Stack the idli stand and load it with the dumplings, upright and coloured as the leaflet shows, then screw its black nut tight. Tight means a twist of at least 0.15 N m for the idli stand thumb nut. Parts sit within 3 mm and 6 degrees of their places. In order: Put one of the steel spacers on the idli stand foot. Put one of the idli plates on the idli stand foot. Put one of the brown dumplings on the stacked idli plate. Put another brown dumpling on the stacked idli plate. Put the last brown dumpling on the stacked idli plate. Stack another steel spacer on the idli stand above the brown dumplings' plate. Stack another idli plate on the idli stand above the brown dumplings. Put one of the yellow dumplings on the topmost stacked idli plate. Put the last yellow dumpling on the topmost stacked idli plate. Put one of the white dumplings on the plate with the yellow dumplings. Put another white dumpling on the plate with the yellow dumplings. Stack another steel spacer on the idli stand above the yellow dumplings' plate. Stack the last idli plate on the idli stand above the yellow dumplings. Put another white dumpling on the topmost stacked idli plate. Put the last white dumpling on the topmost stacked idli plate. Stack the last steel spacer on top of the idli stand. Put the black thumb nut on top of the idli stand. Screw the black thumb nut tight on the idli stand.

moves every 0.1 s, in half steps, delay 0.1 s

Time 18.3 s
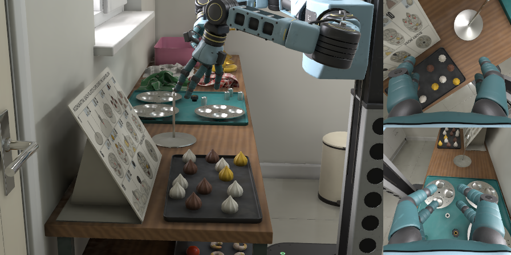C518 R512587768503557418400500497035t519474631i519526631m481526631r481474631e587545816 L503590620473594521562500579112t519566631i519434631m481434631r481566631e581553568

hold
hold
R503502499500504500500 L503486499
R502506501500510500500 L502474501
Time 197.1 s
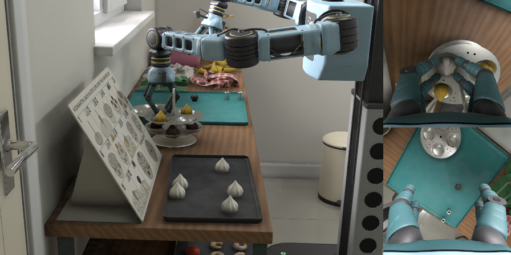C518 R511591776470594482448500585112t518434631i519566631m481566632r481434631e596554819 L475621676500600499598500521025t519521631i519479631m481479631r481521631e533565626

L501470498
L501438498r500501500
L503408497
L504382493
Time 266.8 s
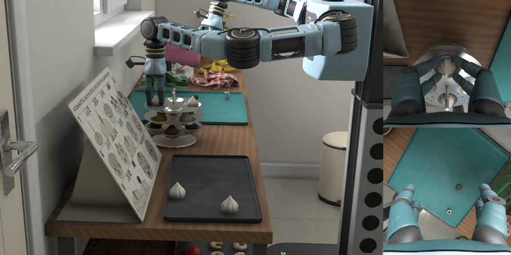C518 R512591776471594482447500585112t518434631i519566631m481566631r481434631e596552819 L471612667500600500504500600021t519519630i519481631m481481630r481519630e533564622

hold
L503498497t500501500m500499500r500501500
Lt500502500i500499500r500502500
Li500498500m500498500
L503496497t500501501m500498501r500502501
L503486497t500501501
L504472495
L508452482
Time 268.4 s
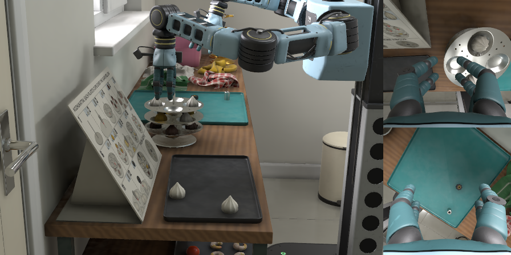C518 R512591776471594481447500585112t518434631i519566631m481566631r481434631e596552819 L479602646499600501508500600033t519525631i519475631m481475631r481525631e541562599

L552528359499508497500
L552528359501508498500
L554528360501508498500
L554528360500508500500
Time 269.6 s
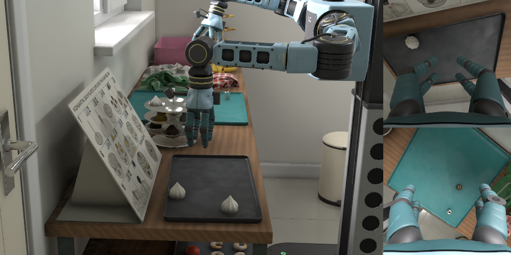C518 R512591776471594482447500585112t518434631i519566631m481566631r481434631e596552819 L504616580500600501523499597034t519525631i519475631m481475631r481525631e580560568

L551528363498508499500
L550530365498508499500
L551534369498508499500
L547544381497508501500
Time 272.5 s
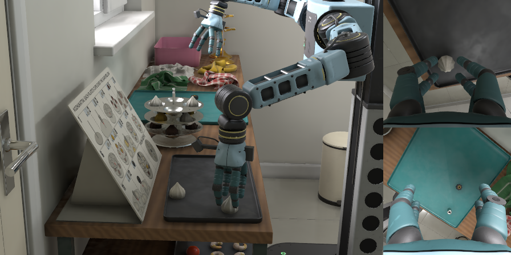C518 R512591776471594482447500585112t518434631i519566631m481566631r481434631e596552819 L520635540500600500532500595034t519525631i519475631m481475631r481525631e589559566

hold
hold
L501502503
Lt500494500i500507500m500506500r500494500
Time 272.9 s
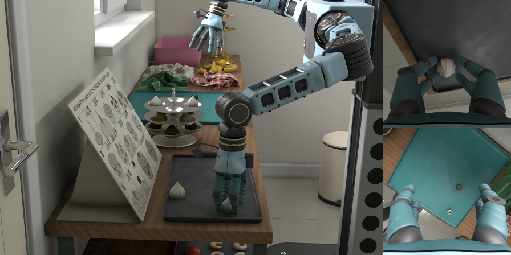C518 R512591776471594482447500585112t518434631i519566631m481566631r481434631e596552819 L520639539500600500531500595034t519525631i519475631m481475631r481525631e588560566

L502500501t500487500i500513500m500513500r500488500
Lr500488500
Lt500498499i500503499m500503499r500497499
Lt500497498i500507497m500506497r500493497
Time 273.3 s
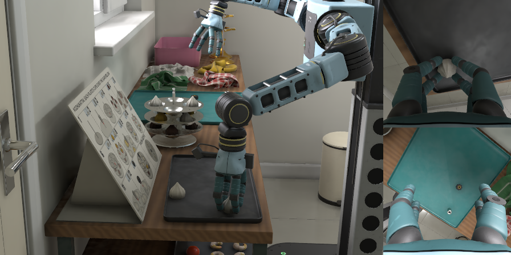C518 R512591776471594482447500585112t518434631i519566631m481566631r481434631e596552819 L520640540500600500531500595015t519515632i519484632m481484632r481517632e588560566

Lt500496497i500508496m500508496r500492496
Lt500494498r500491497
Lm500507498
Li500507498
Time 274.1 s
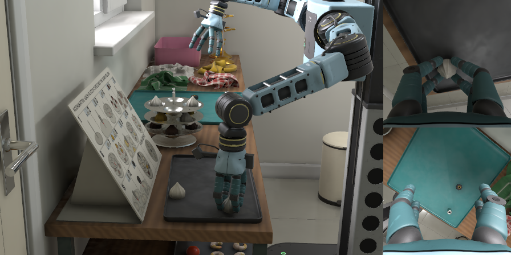C518 R512591776471594482447500585112t518434631i519566631m481566631r481434631e596552819 L520640539500600500531500595013t519514630i519485631m481485630r481516631e588560566

L500474513500502500500
L494456536500504500500
L489444564500508500500
L481438593500510500500
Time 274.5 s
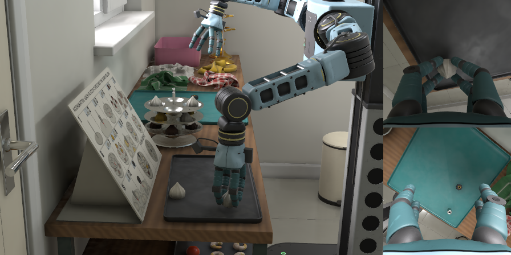C518 R512591776471594482447500585112t518434631i519566631m481566631r481434631e596552819 L520637541500600500532500595013t519514630i519485631m481485631r481516631e589559566

L477438612500514500500
L474442626501514498500
L474446633501516498500
L473448635501516498500
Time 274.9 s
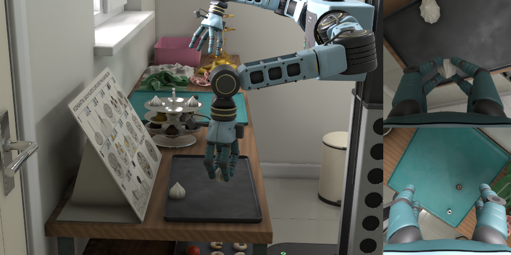C518 R512591776471594482447500585112t518434631i519566631m481566631r481434631e596552819 L516628556499600500538501593013t519514630i519485631m481485631r481516631e591557565

L471450636500516500500
L473452636502516501500
L471450636502516501500e447516512
L473450636502516501500e439512517
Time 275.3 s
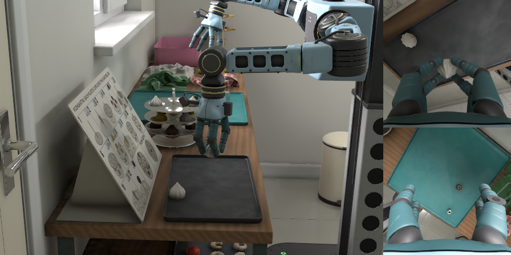C518 R512591776471594482447500585112t518434631i519566631m481566631r481434631e596552819 L510619580500600499546501589013t519514630i519485631m481485631r481516631e586559566

L471450636500516500500e428512524
L473450636500516500500e422514530
L473452635501516498500
L473452635503516499500
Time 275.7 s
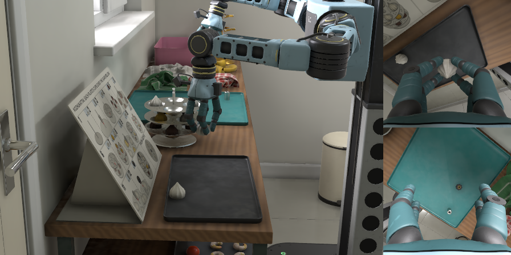C518 R512591776471594482447500585112t518434631i519566631m481566631r481434631e596552819 L505612601500600499554501584013t519514630i519485631m481485631r481516631e577561569

L471452634502516501500
L471450636502516501500
L473450636500516500500
L473450636500516500500
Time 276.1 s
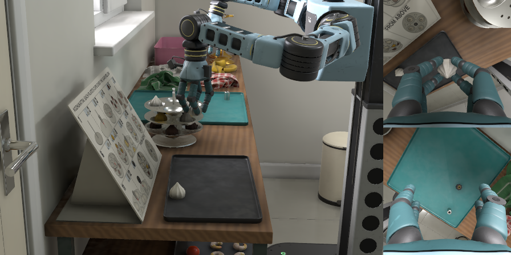C518 R512591776471594482447500585112t518434631i519566631m481566631r481434631e596552819 L501605619500600500560500580013t519514630i519485631m481485631r481516631e563563576

L473452635500516500500
L473452635502516501500e419472589
L473452635502516501500e427456591
Re498498499 L473452635501516503500e433446598
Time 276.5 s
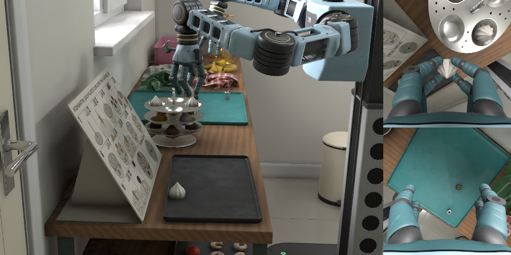C518 R512591776471594482447500585112t518434631i519566631m481566631r481434631e596552819 L495597642501600500567500574013t519514630i519485631m481485631r481516631e549562588

L473452635501516503500e438452608
L473462635501516503500
L474476631501516503500
L476508619501514503500
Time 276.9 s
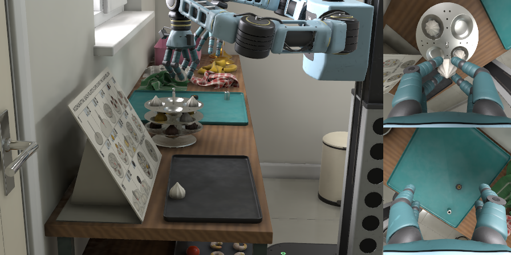C518 R512591776471594482447500585112t518434631i519566631m481566631r481434631e596552819 L491591661501600500573500569013t519514630i519485631m481485631r481516631e538554604

L480538601502512501500
L486568573502510501500
L490586547
L496582524
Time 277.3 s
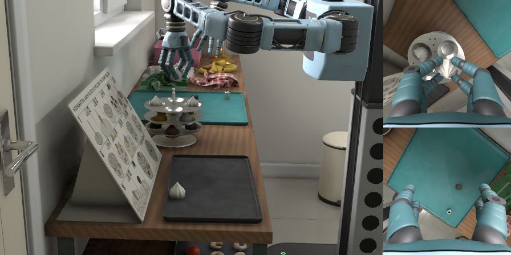C518 R512591776471594482447500585112t518434631i519566631m481566631r481434631e596552819 L486596679501600499578499563013t519514630i519485631m481485631r481516631e533554619

L499566510501502503500
L500542500
hold
hold
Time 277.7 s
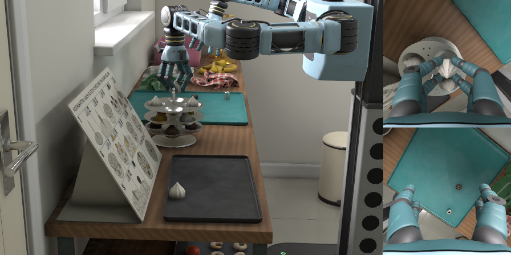C518 R512591776471594482447500585112t518434631i519566631m481566631r481434631e596552819 L486606681500600500578500562013t519514630i519485631m481485631r481516631e533559622

hold
hold
Lt500497500
hold
hold
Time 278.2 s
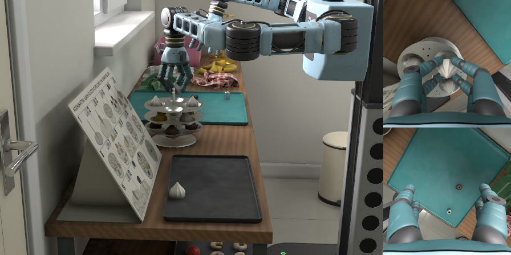C518 R512591776471594482447500585112t518434631i519566631m481566631r481434631e596552819 L486606681500600500578500562013t519515630i519485631m481485631r481516631e533559621

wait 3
L503500497
L504500495
hold
hold
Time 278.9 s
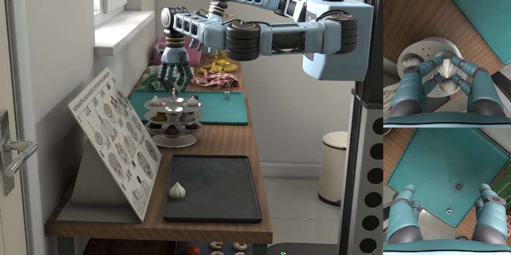C518 R512591776471594482447500585112t518434631i519566631m481566631r481434631e596552819 L486607681500600500578500562013t519515631i519485631m481485631r481516631e533559621

hold
L501510496
L501520496
L502530494
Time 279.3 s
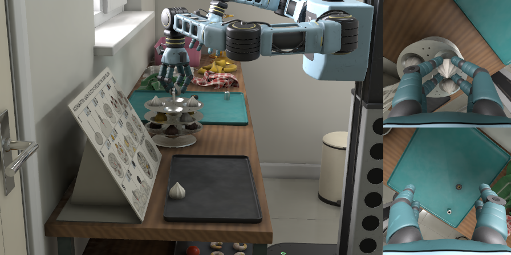C518 R512591776471594482447500585112t518434631i519566631m481566631r481434631e596552819 L486607681500600500578500562013t519515631i519485631m481485631r481516631e533560621

L501534496t500498499i500505498m500505498r500494498
L503526497t500499499i500502499m500502499r500498499
Lt500501500i500499500m500499500r500501500
Lt500502500i500498500m500498500r500502500
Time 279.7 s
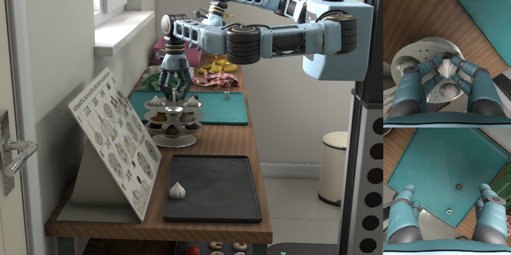C518 R512591776471594482447500585112t518434631i519566631m481566631r481434631e596552819 L486612680500600500578500562014t519515631i519485631m481485630r481516631e533562620

hold
Lt500503500i500498500m500497500r500502500
Li500498500r500502500
Lr500502500
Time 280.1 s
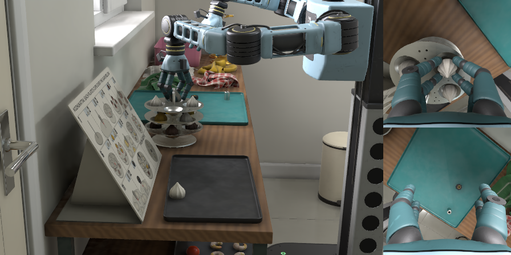C518 R512591776471594482447500585112t518434631i519566631m481566631r481434631e596552819 L486612680500600500578500562018t519517631i519483631m481483631r481518631e533562620

Lt500503500i500497500m500497500r500503500
Li500498500r500501500
hold
Lm500499500
L501498498
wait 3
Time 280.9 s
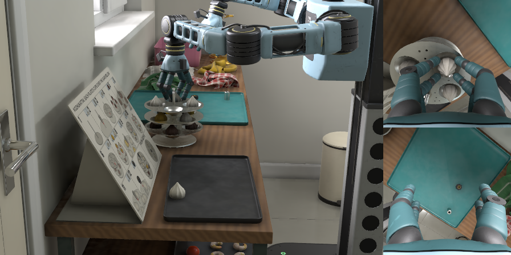C518 R512591776471594482447500585112t518434631i519566631m481566631r481434631e596552819 L486612680500600500578500562025t519521631i519480631m481480630r481520631e533562620

L503498499
L502498501t499495500i500504500m500504500r500496500
hold
L500498500i500504500r500496500
Lt500499500
Lt500497499i500505499m500504499r500495499
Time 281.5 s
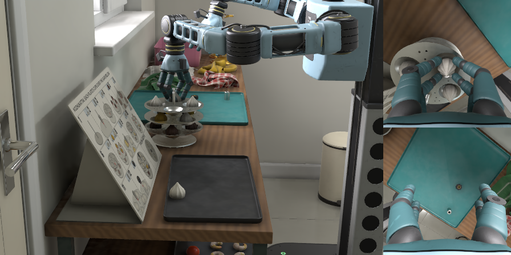C518 R512591776471594482447500585112t518434631i519566631m481566631r481434631e596552819 L486612681500600500578500562017t518517631i519483631m481483630r481517631e533562621

Lt500499500i500502500m500501500r500498500
Lt500497499i500504499m500503499r500497499
Lt500501500i500500499m500501500r500500499
Lt500504500i500496500m500497500r500504500
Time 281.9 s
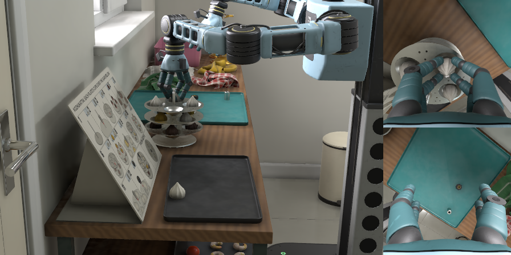C518 R512591776471594482447500585112t518434631i519566631m481566631r481434631e596552819 L485612681500600500578500562013t518515630i519486631m481485630r481514630e533562621

Lt500507501i500492501m500494501r500507501
hold
hold
hold
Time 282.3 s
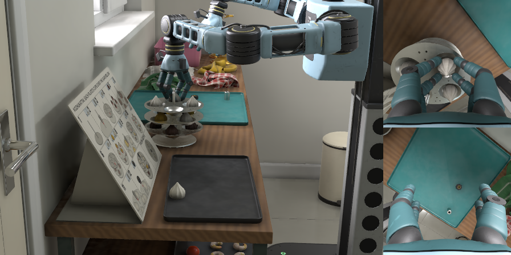C518 R512591776471594482447500585112t518434631i519566631m481566631r481434631e596552819 L485612681500600500578500562022t518520631i519481631m481481631r481519631e533562621

hold
L503486499
L503468499
L503438497
L503410491500498500500t500504500i500496500m500496500r500504500
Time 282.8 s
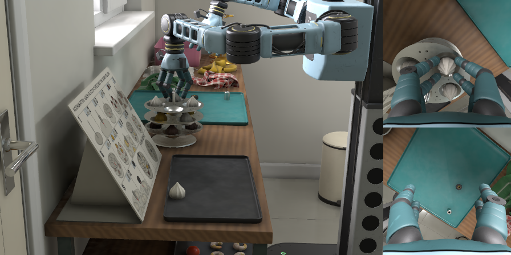C518 R512591776471594482447500585112t518434631i519566631m481566631r481434631e596552819 L485611681500600500578500562025t518521631i519480631m481479631r481520631e533561621

L503394473500494500500
L503392453500490500500i500496500r500504500
L504414421500482500500
L504444394500476500500
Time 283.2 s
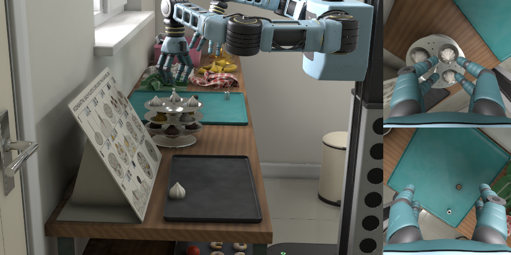C518 R512591776471594481447500585112t518434631i519566631m481566631r481434631e596552819 L486596678500600500577500564032t518525631i519476631m481476631r481524631e533555619

L506484371500472500500
L505512360501468498500
L507532356499468497500
L507542355499466497500
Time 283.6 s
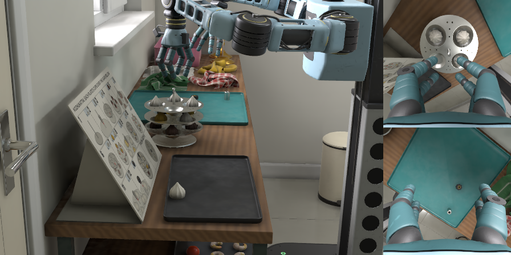C518 R512591776471594481447500585112t518434631i519566631m481566631r481434631e596552819 L486591661499600501568500574034t518525631i519475631m481476631r481525631e538554606

L507546355498468499500
L507546355498468499500
L507546355498468499500
L507546356500466500500
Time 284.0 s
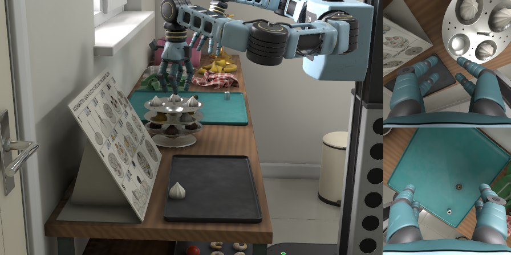C518 R512591776471594481447500585112t518434631i519566631m481566631r481434631e596552819 L487597639500600500554500584034t518525631i519475631m481476631r481525631e546557591

L507548356500466500500
L507548356500468500500
L507546356498468499500
L507546356498468499500
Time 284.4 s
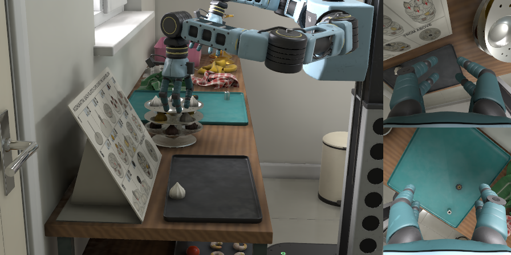C518 R512591776471594481447500585112t518434631i519566631m481566631r481434631e596552819 L488605617500600501538499593034t518525631i519475631m481476631r481525631e556560581

L507546356498468499500
L509546357498468499500
L509546357497468501500
L509546357499466502500
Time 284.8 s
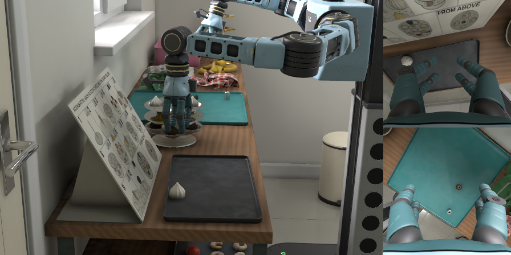C518 R512591776471594482447500585112t518434631i519566631m481566631r481434631e596552819 L489612595501600501522499598034t518525631i519475631m481476631r481525631e563561576

L507548361499468502500
L506552365499468502500
L506560377497472501500
L506566394497476501500
